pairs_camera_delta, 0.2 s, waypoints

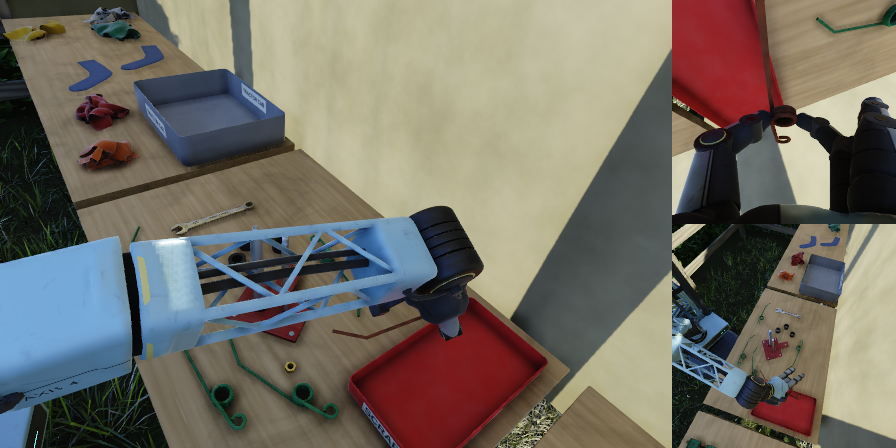R 172 136 705, 21 37 90, -35 -84 42, 31, tips 0 -29 176, 30 107 171, 0 25 178, -30 107 171. Base. Camera 716, 9 -76 -64

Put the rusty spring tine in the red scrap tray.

position x=+51 y=+32 z=+5 rotation rx=+3.2 ry=-5.2 rz=-3.6 grip=-14 thumb thumb_x=+0 thumb_y=+24 thumb_z=-9 index index_x=+0 index_y=+1 index_z=+0 middle middle_x=+0 middle_y=-36 middle_z=-16 ring ring_x=+0 ring_y=+0 ring_z=+0 | base forward=+0 left=+0 turn_left=+0.0
